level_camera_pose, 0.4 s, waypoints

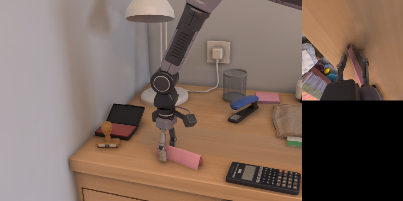R 17 505 842, 0 100 0, 58 0 82, 36. Camera 1290, -2 39 92, 100 5 0
R504626461500600500558500582036

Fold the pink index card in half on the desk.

R519627451509599493557500582040
